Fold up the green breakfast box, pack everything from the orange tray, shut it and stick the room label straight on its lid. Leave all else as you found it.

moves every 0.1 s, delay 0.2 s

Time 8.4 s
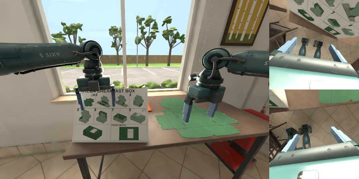C520 R563557322500600500596500527110e618509271 L464549332500600501597500526110e416506274 E485520

hold
R500498500 L500498500
R500494500e500494500 L500494500e500494500
R500487500e500487500 L500487500e500486500
R500481500e500481500 L500481500e500481500
R500476500e499478500 L500476500e501478500
R500475500e499477500 L500475500e501478500
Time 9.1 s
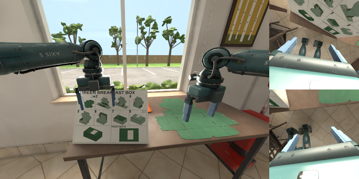C520 R563556322500600500596500527110e618510271 L464549332500600501597500526110e416507274 E485520

R500476500e499477500 L500476500e501478500
R500478500e500478500 L500478500e500479500
R500479500e500479500 L500479500e500479500
R500479500e500479500 L500479500e500479500
R500479500e500479500 L500479500e500479500
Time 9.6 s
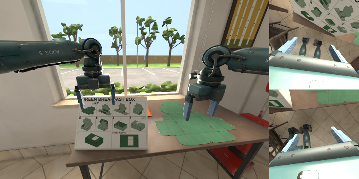C520 R563555322500600500596500527110e617510271 L464547332500600501597500526110e417507274 E485520

R500479500e500479500 L500479500e500478500
R500480500e500479500 L500480500e500479500
R500480500e500479500 L501480500e500479500
R500480500e500479500 L501480500e500479500
R500479500e500479500 L500479500e500479500
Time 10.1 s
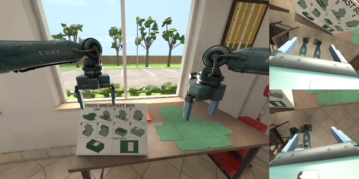C520 R563555322500600500596500527110e617509271 L464547332500600501597500526110e417506274 E485520

R500479500e500480500 L500479500e500480500
R500480500e500480500 L500480500e499480500
R500485500e501481501 L500485500e498481501
R500491500e502487501 L500491500e498486501
hold
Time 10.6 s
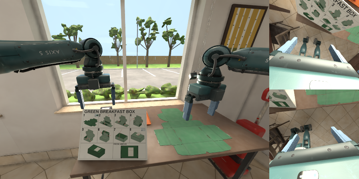C520 R563555322500600500596500527110e617510271 L464548332500600501597500526110e417507274 E485520

hold
hold
hold
hold
hold
B500498500
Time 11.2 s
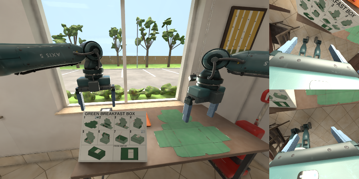C520 R563557322500600500596500527110e618510271 L464549332500600501597500526110e416507274 E485520

B501496500
B501493500
B502491499
B502488499
B502486499
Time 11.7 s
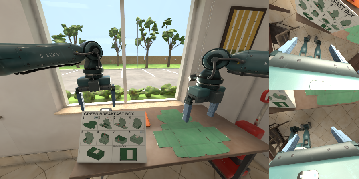C520 R563557322500600500596500527110e617509271 L464549332500600501597500526110e416506274 E485520

B503484500
B503482500
B504479499
B504477499
B504475499
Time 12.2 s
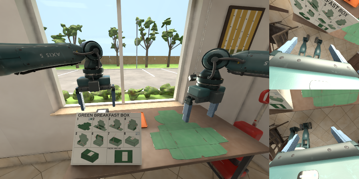C520 R563557322500600500596500527110e618509271 L464549332500600501597500526110e416506274 E485520

B504474499
B505472498
B506470498
B506468499
B506466499
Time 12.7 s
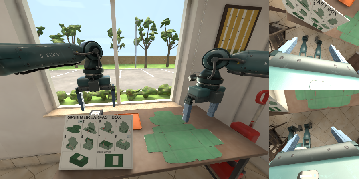C519 R563557322500600500596500527110e616509271 L464549332500600501597500526110e415506273 E485520

B506465499
B506464498
B506463498
B506462498
B507461498
